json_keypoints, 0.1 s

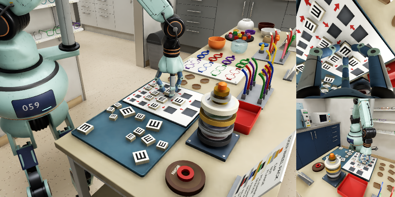R 306 453 36, 0 0 -100, 86 51 0, 34, tips 0 -25 146, 22 12 146, -22 12 146. Base. Camera 905 -59 485, -70 48 -52, 57 82 -2
{"arm": {"points": [306.3, 453.2, 156.3, 282.4, 439.0, 36.5, 329.3, 466.5, 36.2], "thumb": [0.0, -25.3, 146.2], "index": [21.8, 12.5, 146.1], "middle": [-21.8, 12.4, 146.2]}, "base": [0.0, 0.0, 0.000]}

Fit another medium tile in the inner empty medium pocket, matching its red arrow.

{"arm": {"points": [306.6, 452.9, 152.0, 289.1, 442.6, 32.1, 323.3, 462.3, 31.9], "thumb": [0.0, -20.8, 144.8], "index": [14.8, 9.3, 144.1], "middle": [-14.1, 8.6, 143.4]}, "base": [-0.1, -0.2, 0.000]}
